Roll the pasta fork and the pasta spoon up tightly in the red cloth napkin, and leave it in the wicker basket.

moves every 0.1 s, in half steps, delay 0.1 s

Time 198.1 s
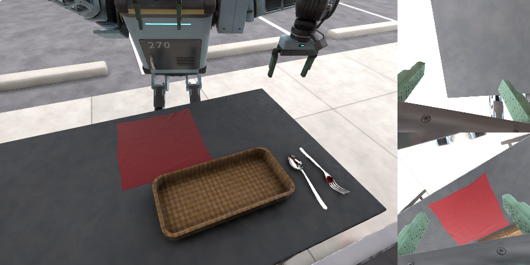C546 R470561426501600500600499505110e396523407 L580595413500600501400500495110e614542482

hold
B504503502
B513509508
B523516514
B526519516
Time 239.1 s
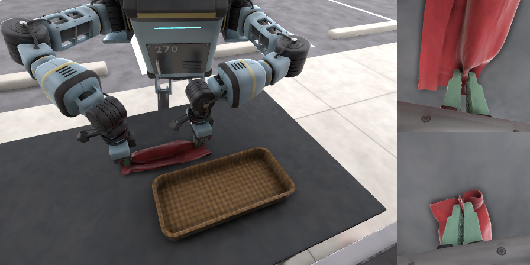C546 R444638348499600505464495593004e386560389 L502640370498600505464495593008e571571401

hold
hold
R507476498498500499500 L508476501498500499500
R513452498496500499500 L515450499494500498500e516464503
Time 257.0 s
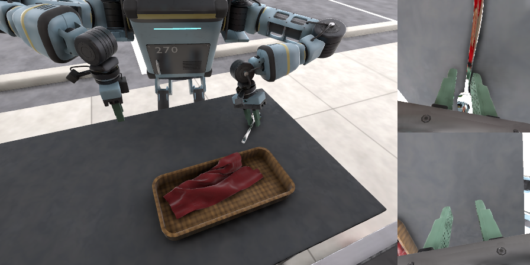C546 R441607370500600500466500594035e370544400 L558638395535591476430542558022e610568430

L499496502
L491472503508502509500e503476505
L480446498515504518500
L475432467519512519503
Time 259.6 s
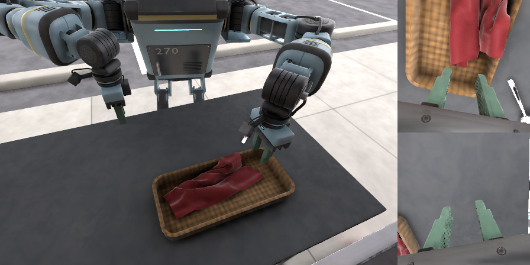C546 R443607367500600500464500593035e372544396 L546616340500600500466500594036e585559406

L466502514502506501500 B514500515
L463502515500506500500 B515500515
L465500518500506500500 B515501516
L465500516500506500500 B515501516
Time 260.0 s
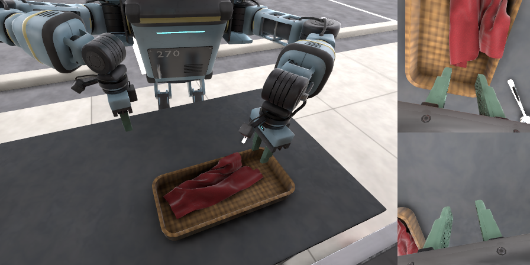C546 R449607359500600500460500592035e377544385 L545616340500600500466500594036e588559404

L468502515500506500500 B514500515
L470500513500506500500 B513500513
L473500512 B511500511
L478498510499504502500 B509500509
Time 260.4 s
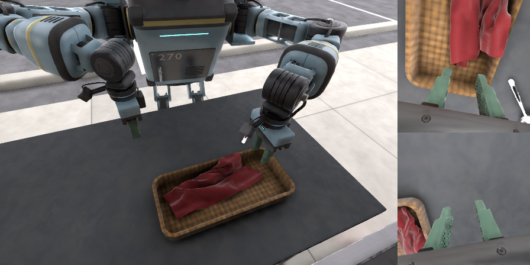C546 R457607352500600500456500590035e384544373 L546616340501600500466500594036e592559401

L485500506 B506500507
L492500504 B504500504
L497500503
hold
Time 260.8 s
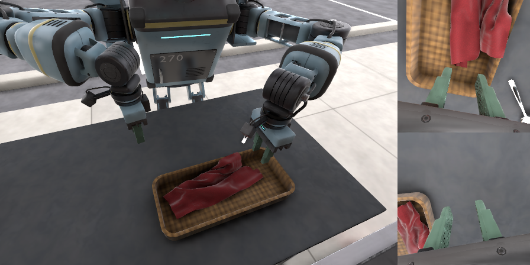C546 R460607349500600500454500589035e386544370 L546616340500600500466500594036e593559401

hold
hold
hold
R520508477498502499500 L501506496
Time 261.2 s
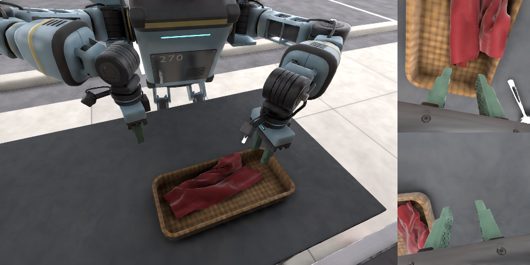C546 R459607349500600500454500589035e386544370 L546616340500600500466500594036e593559401

R542514451498504499500 L502510494
R562520428498506499500 L503512491
R572524414496508499500 L503512491
R579528406494508498500 L501512492
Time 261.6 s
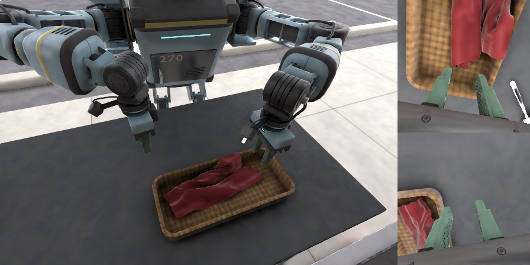C546 R469610337500600499457501590035e400547363 L546618338500600500466500594036e592560400

R580528404494508498500e606520472 L501512492
R579526408494508498500 L503512492
R575524413492508497500 L503512492
R561520430494506498500 L503512492
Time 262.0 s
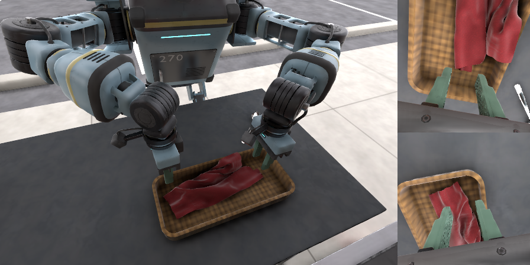C546 R484615320501600496462504593035e417550359 L547620337500600500466500594036e592561400

R542514449496506499500 L503510492
R522506471
hold
hold
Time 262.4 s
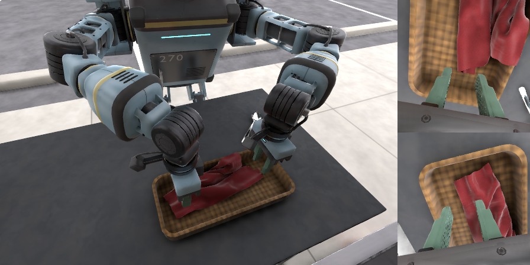C546 R493619309502600495466506594035e432556359 L547622336500600500466500594036e591563399

R500500500498500499500
hold
R501504498500500500496 L501504498500500500495
R496524492504500501500 L501524496
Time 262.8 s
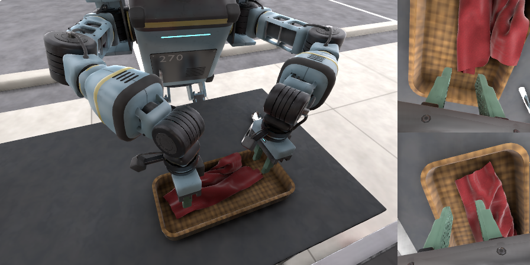C546 R494619309502600494466507594035e432556359 L547622336500600500466500594036e591563399

R496548488506500502495 L504548493500500500496
R496560486508500503500 L504558493
R496560486506500502500 L504552493
R497550491504500501500 L501544496
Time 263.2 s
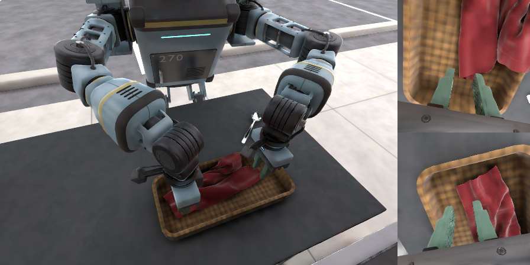C546 R493629306501600498466502594028e437563359 L548632334500600500466500594028e590568398

R497542495 L501536498
R501534498 L500530500e495508496
R500528500 L500526500
R500516500 L500514500
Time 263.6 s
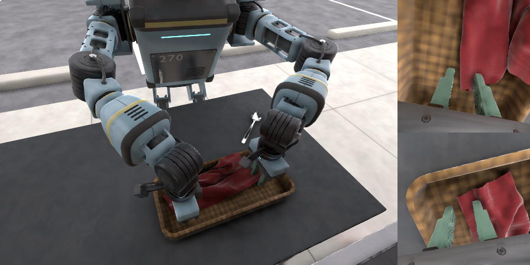C546 R493637305500600499466501594028e439568359 L548639334500600500466500594028e589571398

hold
hold
R500504500504498501493 L500506500502500501493
R500504500506498502487 L500504500504500501487
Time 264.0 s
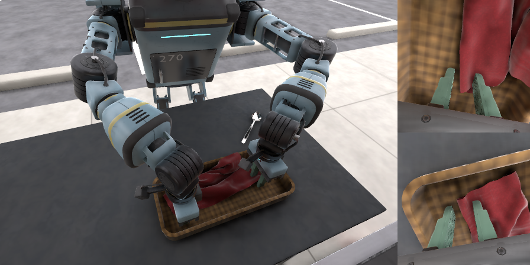C546 R492638305500600499466501594028e439568359 L548640334500600500466500594028e589571398

R502502501506498502500 L502504501506498502500
R501502498504498501493 L503504499504498501492
L500504500502498501492
R500502500500500500497 L500504500502498501497
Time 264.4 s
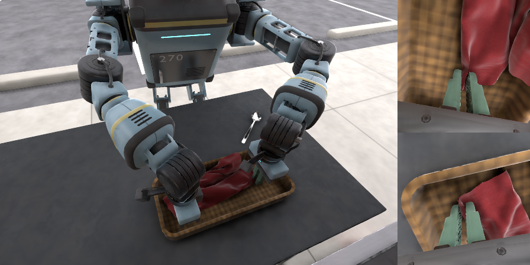C546 R492638305499600503465497594008e442570360 L548640334499600502465497594008e588572398

R500502500498500499500 L500504500500498500500
R500502500496498499500 L500504500497498497500
R500502500496498499500
R500502500496498499500 L500504500496500499500
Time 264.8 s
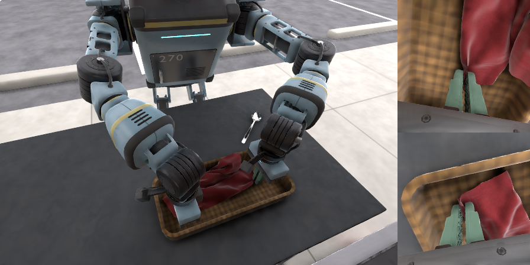C546 R493638305499600502464498593007e441569359 L548640334500600501464498593005e588571398

R501500498 L500502500496500499490
R501498498 L501498503498498499500
R500498500
hold
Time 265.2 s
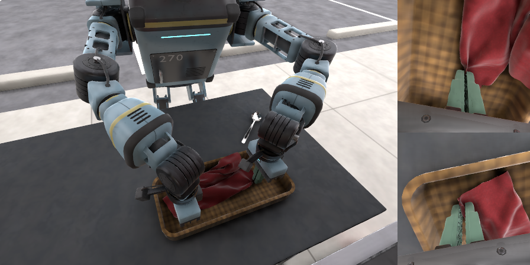C546 R493638305500600500463500593007e440569359 L548639334500600500464500593002e589571398

hold
hold
R499484502498500499500 L501484498498500499500
R498468506494500498500 L501468496496500499500
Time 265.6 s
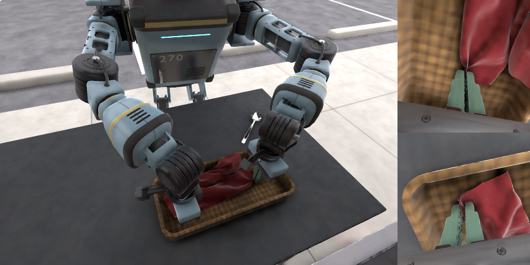C546 R493638305500600500463500593007e439568359 L548639334500600500463500593002e589571398

R495458509494500498500 L501458496494500498500
R495460509494500498500 L501458498494500498500
R497462509494500498500 L501458498494500498500
R497462509494500498500 L501458496494500498500
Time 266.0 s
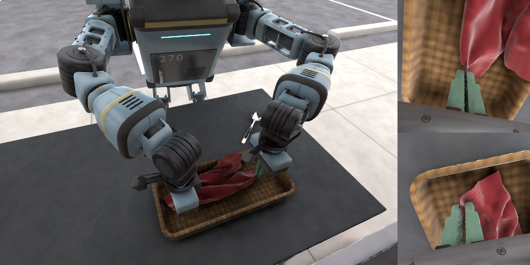C546 R492630307501600496463504593007e433563358 L548632334501600496463504593002e590567399

R496462507496500499500 L501460496494500498500e505470504
R497466508497500497500 L501464498496500499500e502474501
R498478506 L501478498
L500492500498500499500
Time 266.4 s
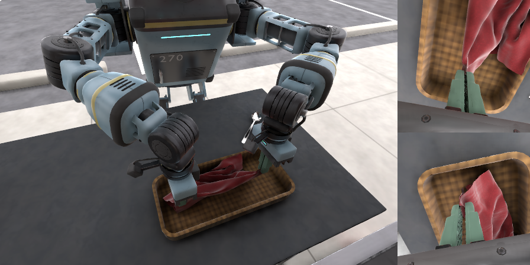C546 R491622309503600492464508593007e428557358 L549623333502600492463508593002e592562400

hold
hold
hold
hold
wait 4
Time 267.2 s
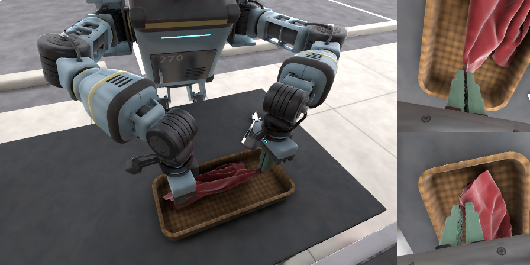C546 R491621309503600492464508593007e428557358 L549622333503600492463509593002e592562400

R501480498494500498500 L501480496496500499500
R501458496491500497500e487466502 L503458492491500497500
R501448496489500496500 L503448492487500496500
R501450498489500496500 L503450492489500494500
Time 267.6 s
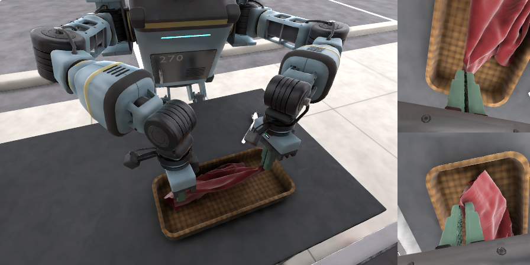C546 R491614308505599487464514592007e425551359 L549615332505599486464515592002e593558401

R501452496489500496500 L505452491489500494500
R501450496489500496500 L503448491489500496500
R501452496489500496500 L503450492489500496500
R501450496489498496500 L503450492489500496500
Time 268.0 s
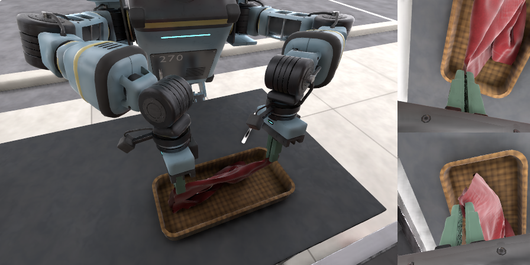C546 R492603308508597478464523591007e422546360 L550604330508597478464523590002e593553402

R501452496489500496500 L504454493489500496500
R501458498489500496500 L504456493489500496500e502472507
R503474499 L501472496
R500490500
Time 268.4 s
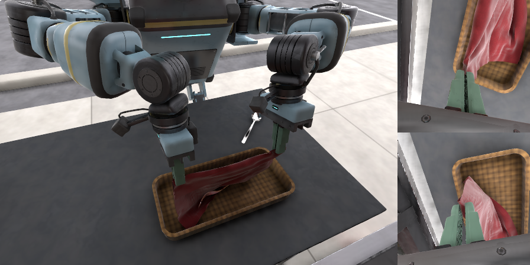C546 R492595307510595471465531588007e420542361 L550596328510595471465531588002e594549403

hold
L501502498
hold
hold
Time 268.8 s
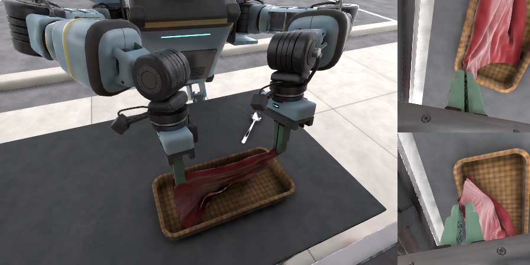C546 R492595307510595471465531588007e419541361 L550596328510595471465530589002e594548403

hold
hold
R499474504494500498500 L499474504494500498500
R497448508491500497500 L497448509491500497500
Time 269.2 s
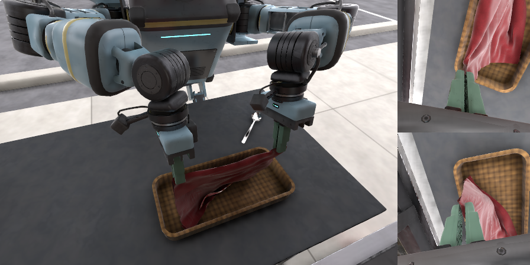C546 R492593307511595470465532588007e419540362 L550594328510595470465532588002e594548404

R496432511489500494500 L496432513489500496500
R496436513491500497500 L496434513489500496500
R496436511491500497500 L496436511489500494500
R497436509489500496500 L496436511489500494500e499464515
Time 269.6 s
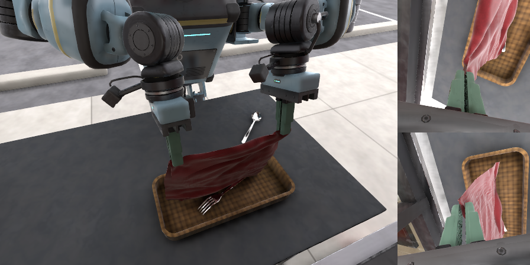C546 R491581310513592464466539586007e415535364 L549582331513592463466539586002e595543406

R495434509489500496500 L496434511489500496500e498462514
R494434511489500496500 L496434511489500496500
R496438511491500497500 L496438511491500497500
R497448509492500497500e491474516 L497448509491500497500
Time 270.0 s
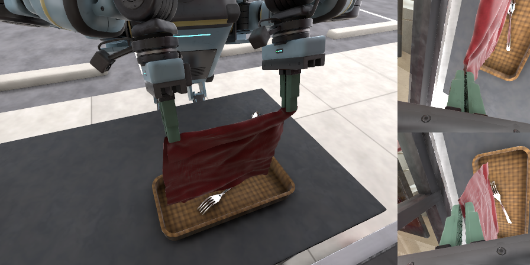C546 R490566312516588456467547582007e412529367 L549568333516588456467547582002e595536409

R499468504494500498500e494480513 L496468505
hold
R500500500
hold
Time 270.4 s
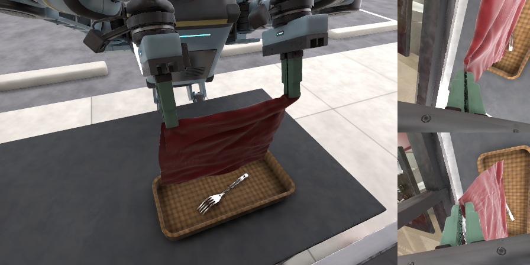C546 R490561313517587453467550580007e411525369 L548562334517587453468550580002e595533410

hold
hold
hold
hold
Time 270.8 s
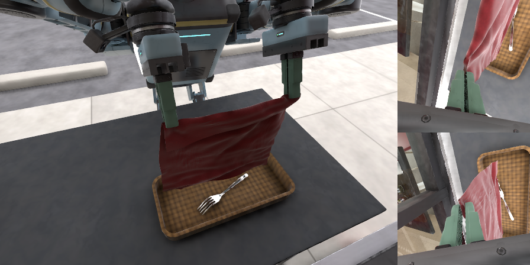C546 R490561313517587453467550580007e411525369 L548562334517587453468550580002e595533410

hold
hold
hold
hold
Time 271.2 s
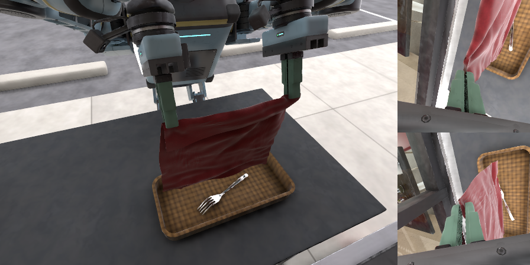C546 R490561313517587453467550580007e411525369 L548562334517587453468550580002e595533410

hold
hold
B498500498
B489500490
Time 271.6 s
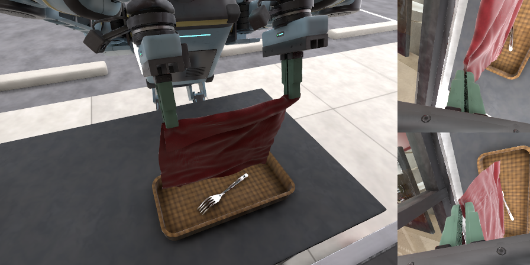C546 R490561313517587453467550580007e411525369 L548562334517587453468550580002e595533410

B474500476
R498496506 B460501464
L496492511 B456502460
B462501466
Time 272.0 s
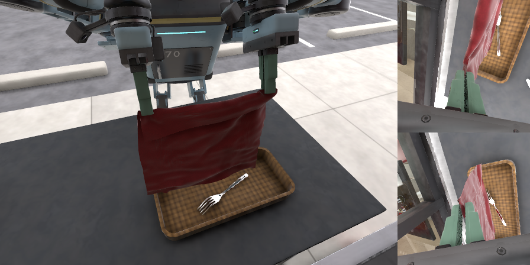C546 R475561324513587452474550583007e403525383 L534562341513587452474550583002e588533412

B477500479
hold
hold
hold
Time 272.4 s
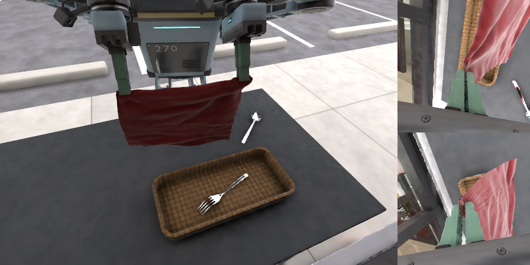C546 R465561334510587451478550584007e394525400 L526562347510586451479550584002e582533416

hold
hold
hold
hold
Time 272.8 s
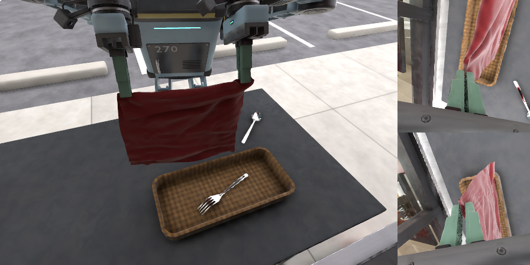C546 R466561333510587451478550584007e395525399 L526562347510587451478550584002e582533416

hold
hold
hold
hold
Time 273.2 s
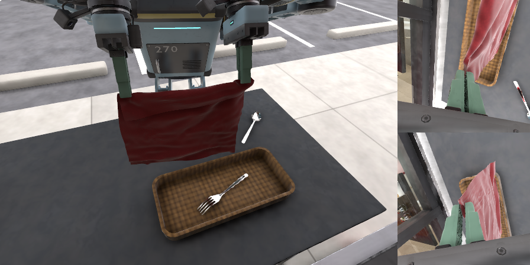C546 R466561333510587451478550584007e395525399 L526562347510587451478550584002e582533416

hold
hold
hold
hold
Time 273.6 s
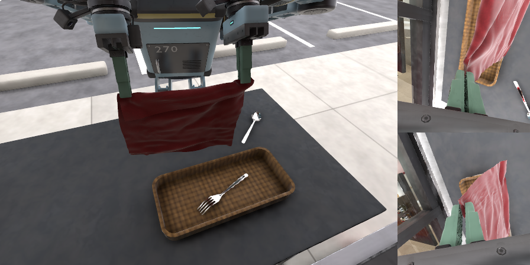C546 R466561333510587451478550584007e395525399 L526562347510587451478550584002e582533416

hold
hold
hold
R482502496508494496500 L481502506506494496500
